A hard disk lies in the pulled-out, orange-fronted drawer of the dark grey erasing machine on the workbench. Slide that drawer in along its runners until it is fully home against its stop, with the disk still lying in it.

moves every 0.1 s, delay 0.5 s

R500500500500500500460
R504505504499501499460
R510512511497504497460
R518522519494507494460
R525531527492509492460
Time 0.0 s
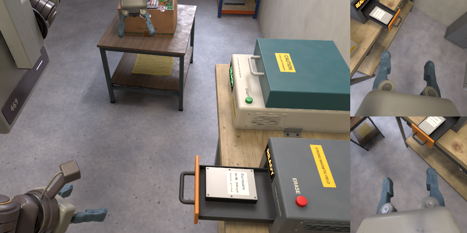C546 R465623318538574556583499445072e425544324 L479607436511568427401498483072e427578514

R529538532490511491460
R532541535488512490460
R532543536488513490500
R533543536488513489500
R533543536488513489500e538531547
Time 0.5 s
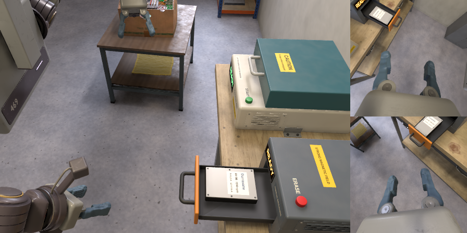C546 R470629323545574550580492440041e430545328 L479607436511568427401498483072e427578514

R532543537488514489500e532533553
R532543538488514489500e524531556
R532543538488513489500e516530555
R532540537489512488500e512530549
R531535537490510488500e512534537
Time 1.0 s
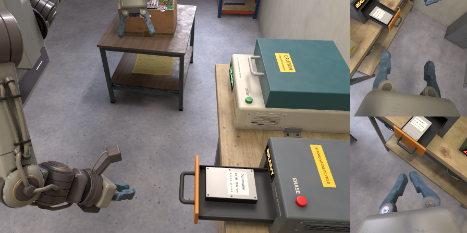C546 R484646337562573529566472430000e444553341 L479607436511568427401498483072e427578514

R527528533492509489500e513534521
R522520527493508491500e514532507
R515513517495507494500e512524499
hold
R503502503499502498500
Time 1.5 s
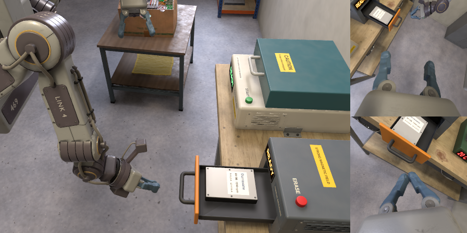C546 R497665351574567505548452427000e453566361 L479608436511568427401498483072e427577514

hold
hold
hold
R503509500e505509493
R506516501e509516487
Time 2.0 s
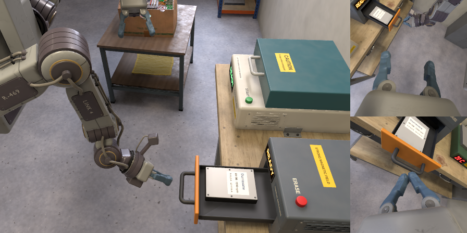C546 R502670358579561495538444427000e457575362 L479607436511568427401498483072e427578514

R511520501e512522480
R515518500e510518479
R519512499e508515478
R522507498500500499500e506510478
R528502498500500498500e505509476
R535500498500500497500e505512480
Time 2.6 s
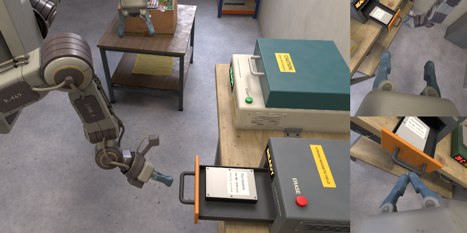C546 R504673358580560495538444427000e459579359 L479607436511568427401498483072e427578514

R544500497500500496500e504514488
R548500497500500496500e504517496
R549500497500500496500e503517501
R549501496500500496500
R549501496500500495500
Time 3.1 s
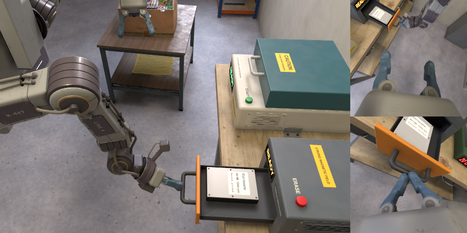C546 R512677358580559495537443427000e462584350 L479608436511568427401497483072e427578514

R549501496499500495500
R547501496499500495500
R545501497499500496500
R538501497500500496500
R531501497
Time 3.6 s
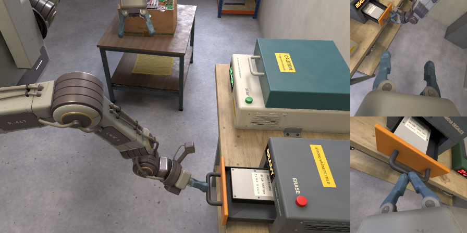C546 R531677357583555495534441427000e463591349 L479608436511568427401498483072e427577514

R523501498500500498500
R518501498
R513501498500501498500
R510501498
R508501498
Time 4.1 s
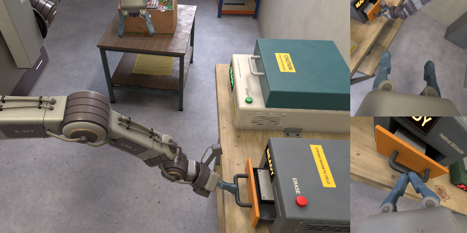C546 R549677356587550495531439427000e463603350 L479608436511568427401498483072e427577514

R508501498500500500500
R508501498
R507501498
hold
hold
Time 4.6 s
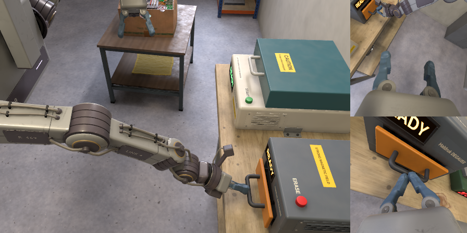C546 R555677355588548495529438427000e462610350 L479608436511568427401497483072e427577514

hold
hold
R498496499500500500540
R489491499500500500540
R478482500500500500540e505453499
R467477502500500500540
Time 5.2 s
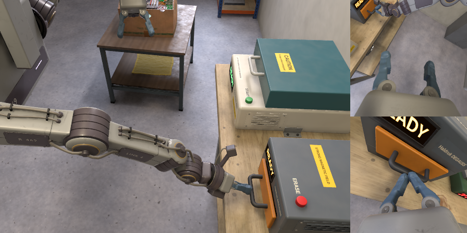C546 R556677355588548495529438427000e462612351 L479608436511568427401497483072e427577514

R463471503500500500540
R464469502500500500540
R470472502500500501539
R477479502
R487487501
R493493501
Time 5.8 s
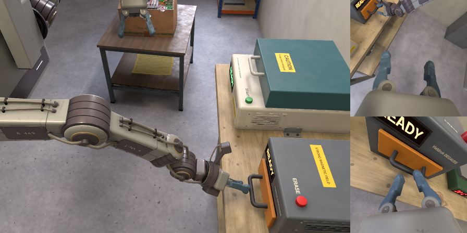C546 R549672356588547495529438428028e463596350 L479607436511568427401497483072e427578514

hold
hold
R500500500
hold
hold
